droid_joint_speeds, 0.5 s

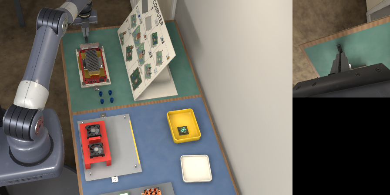R joints -64 68 39 0 73 -26, 336 578 854, 0 0 -100, 100 0 0, 4. Torso joints 484. Base. Camera 236 -845 2269, 17 57 -80, 98 -21 6

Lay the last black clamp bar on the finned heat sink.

[0.06, -0.26, 0.22, 0.00, 0.04, -0.06, 1.00, 0.000, 0.000, 0.000, 0.000]
